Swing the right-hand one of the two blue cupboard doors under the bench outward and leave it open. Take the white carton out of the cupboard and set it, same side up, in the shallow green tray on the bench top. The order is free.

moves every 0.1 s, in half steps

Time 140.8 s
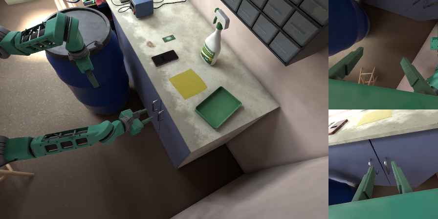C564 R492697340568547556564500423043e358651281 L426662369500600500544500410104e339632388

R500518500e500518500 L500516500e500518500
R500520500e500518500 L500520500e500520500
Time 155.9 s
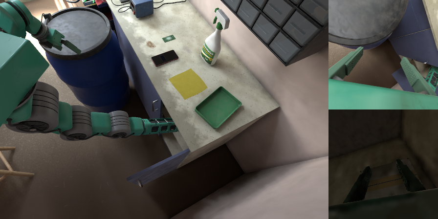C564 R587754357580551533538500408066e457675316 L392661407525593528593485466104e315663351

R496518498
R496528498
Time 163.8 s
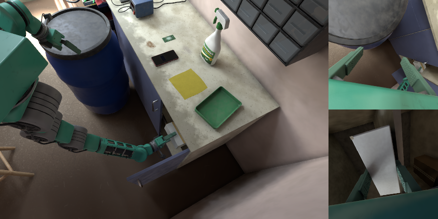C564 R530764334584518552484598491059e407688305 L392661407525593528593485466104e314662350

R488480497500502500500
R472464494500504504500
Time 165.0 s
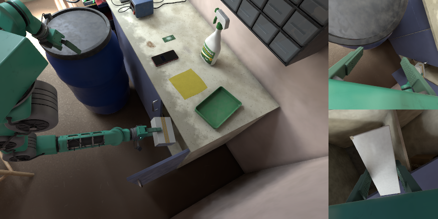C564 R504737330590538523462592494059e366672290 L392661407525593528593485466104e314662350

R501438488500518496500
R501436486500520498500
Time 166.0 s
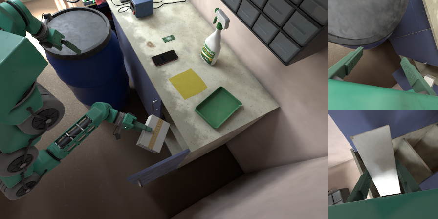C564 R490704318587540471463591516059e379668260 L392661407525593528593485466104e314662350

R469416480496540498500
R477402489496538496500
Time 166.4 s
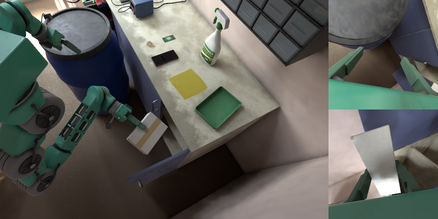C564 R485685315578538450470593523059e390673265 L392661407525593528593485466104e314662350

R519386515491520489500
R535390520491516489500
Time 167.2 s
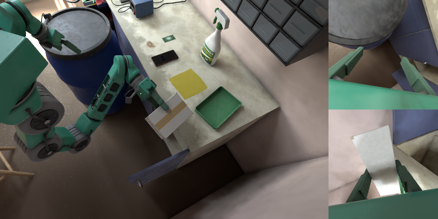C564 R512658325569534436477594525058e413684305 L392661407525593528593485466104e314662350

R612492533508500504500
R610494533508500506500
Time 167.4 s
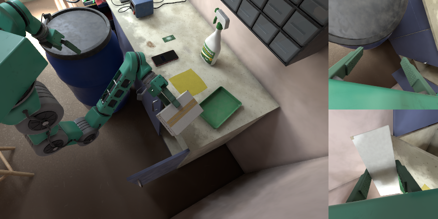C564 R523657328568537437475593528058e421683313 L392661407525593528593485466104e314662350

R612494533506500506500
R612494533506500504500
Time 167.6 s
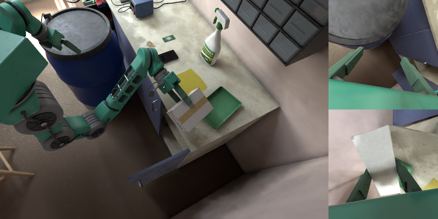C564 R534657331566541437473591530058e430680320 L392661407525593528593485466104e314662350

R612494533508500504500
R610494533508498506500
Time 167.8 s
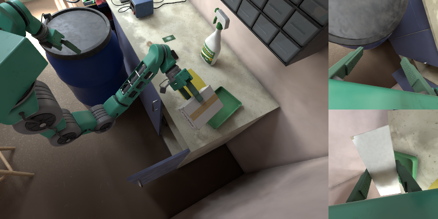C564 R543656334566542437472591532058e439677325 L392661407525593528593485466104e314662350

R608494532508498506500
R600498530506500504500
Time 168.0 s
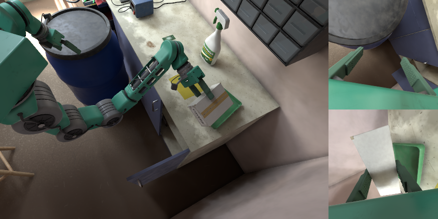C564 R556655338564547439468588535058e448671329 L392661407525593528593485466104e314662350

R587506525504500502500
R573514520504498502500
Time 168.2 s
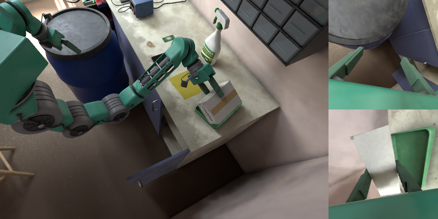C564 R564655340563548439468587536058e455667333 L393661407525593528593485466104e314662350

R553522515502498500500
R537522510
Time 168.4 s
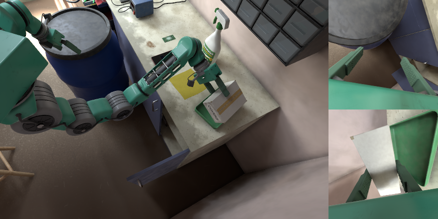C564 R572657342563550440467587537058e459664334 L392661407525593528593485466104e314662350

R520518507
Re508508504
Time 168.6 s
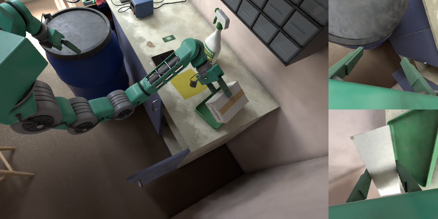C564 R574659343563549440467587537058e460663334 L392661407525593528593485466104e314662350

hold
hold
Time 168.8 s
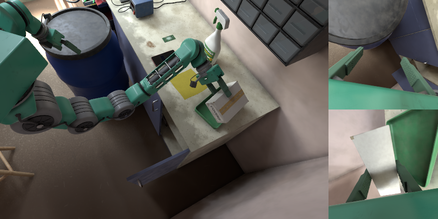C564 R574659343563550440467587537058e460664334 L392661407525593528593485466104e314662350

R500502500
R502514502
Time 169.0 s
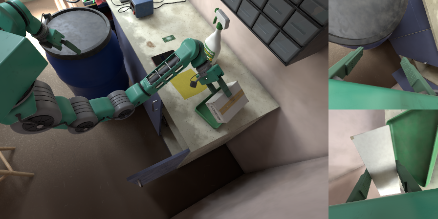C564 R574660343563550440467587537058e460664334 L392661407525593528593485466104e314662350

R504526502
R502530502
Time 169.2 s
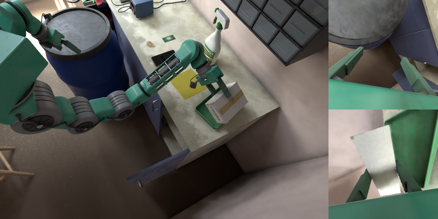C564 R574661343563550440467587537058e460665334 L392661407525593528593485466104e314662350

R502528500500500502540
R500524500500502502540
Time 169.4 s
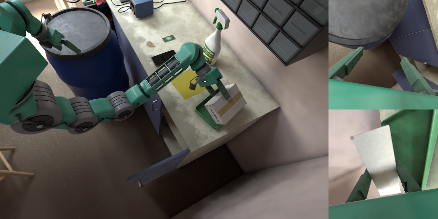C564 R574665343563550440467587537058e459666334 L392661407525593528593485466104e314662350

R502518500500500500540
R500510500500500498540
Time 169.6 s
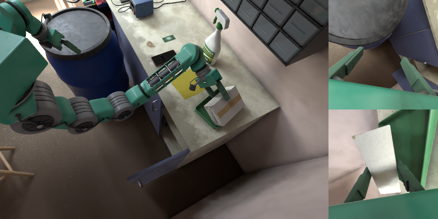C564 R575667343562550440467587537067e459666334 L392661407525593528593485466104e314662350

R500506500500500500537
hold
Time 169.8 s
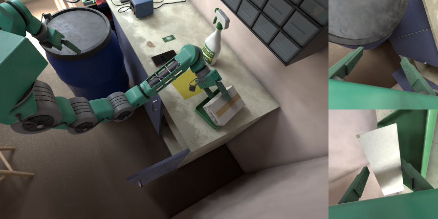C564 R574668343562550440467587538085e459666334 L392661407525593528593485466104e314662350

hold
hold
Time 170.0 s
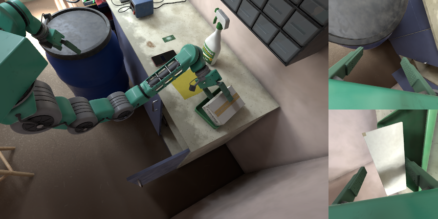C564 R575668343562550440467586538103e459666334 L392661407525593528593485466104e314662350

hold
hold
R498504500506500506500
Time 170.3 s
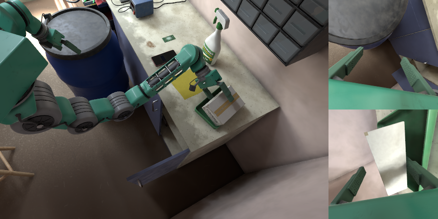C564 R575668343562550440467587538104e459666334 L392661407525593528593485466104e314662350

R498506502513500513500
R498506502519500517500
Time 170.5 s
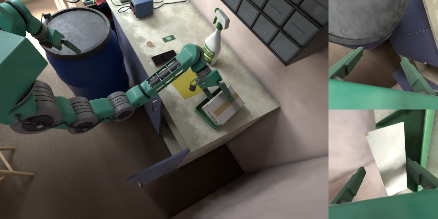C564 R574669343560555442463583541104e460665334 L392661407525593528593485466104e314662350

R498508502521500519500
R496506502519500517500
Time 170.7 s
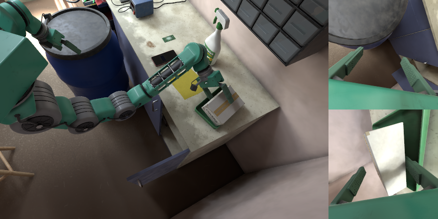C564 R574670343556563446458578547104e462663333 L392661407525593528593485466104e314662350

R496504504515500513500
R496504504512500509500
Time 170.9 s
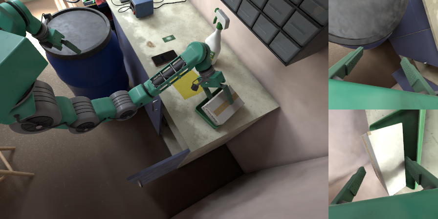C564 R574670344553568450454573551104e463662333 L392661407525593528593485466104e314662350

R498502504508500506500
R496498506506500506500
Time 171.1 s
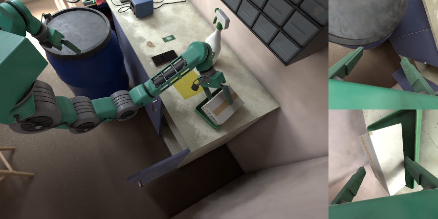C564 R573670344551571452453570553104e464661333 L392661407525593528593485466104e314662350

R494494508506500506500
R491488510
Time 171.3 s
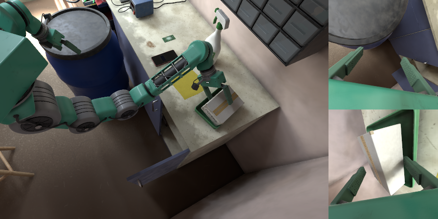C564 R573670345550573454451568555104e464660333 L392661407525593528593485466104e314662350

R491484512
R487480513
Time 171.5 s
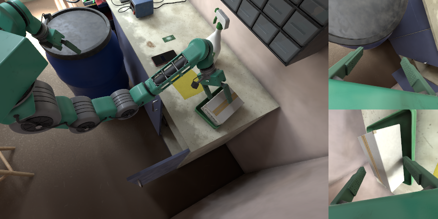C564 R572668346550574454451567555104e464660333 L392661407525593528593485466104e314662350

R485474517
R477460525
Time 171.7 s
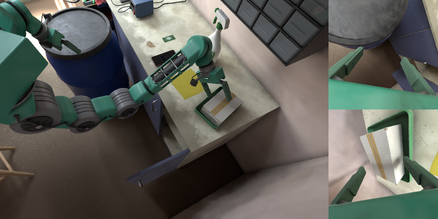C564 R570666348550574454451567555104e464659334 L392661407525593528593485466104e314662350

R470444532
R460436540
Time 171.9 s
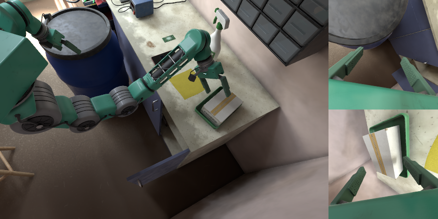C564 R567660351550574454451567555104e464657336 L392661407525593528593485466104e314662350

R456440539
R460452534
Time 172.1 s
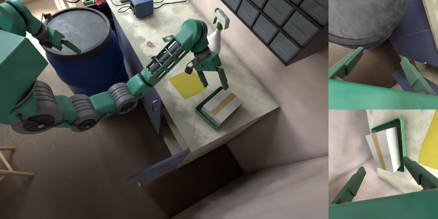C564 R563654355550574454451567555104e463655339 L392661407525593528593485466104e314662350

R473466522
R485482511
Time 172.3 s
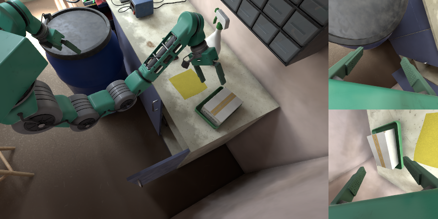C564 R559650358550574454451567555104e462653340 L392661407525593528593485466104e314662350

R496494504
hold
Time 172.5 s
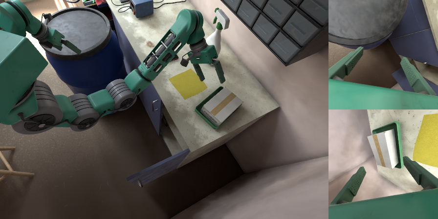C564 R559649358550574454451567555104e462653340 L392661407525593528593485466104e314662350

hold
hold
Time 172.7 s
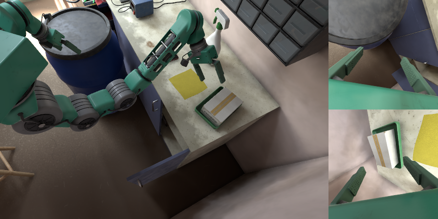C564 R559649358549574454451567555104e462653341 L392661407525593528593485466104e314662350

hold
hold
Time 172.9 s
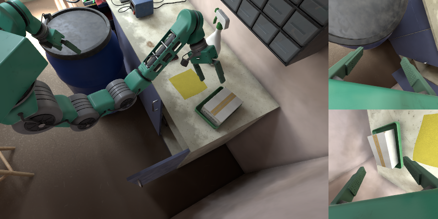C564 R559649358549574454451567555104e462653341 L392661407525593528593485466104e314662350

hold
hold
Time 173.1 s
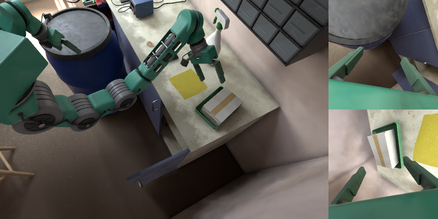C564 R559649358549574454451567555104e462653341 L392661407525593528593485466104e314662350

done
